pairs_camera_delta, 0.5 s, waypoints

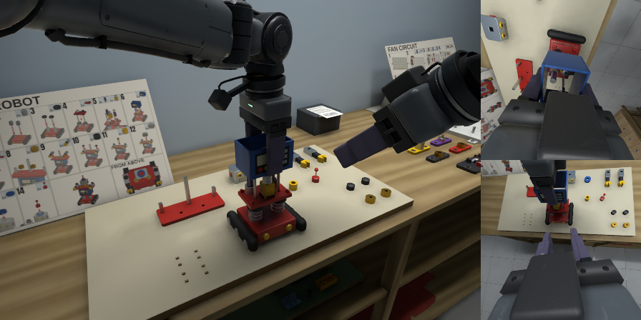R 156 -14 387, -41 38 83, 78 -32 54, 38. L 44 -2 538, 4 88 47, 45 41 -80, 62. Base. Camera 430, -4 -88 -47

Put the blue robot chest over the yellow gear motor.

R: position x=+0 y=+0 z=+0 rotation rx=-0.1 ry=+0.0 rz=+0.0 | L: position x=+1 y=+11 z=+6 rotation rx=+0.0 ry=+0.0 rz=+0.0 grip=-9 | base forward=+0 left=+0 turn_left=+0.0
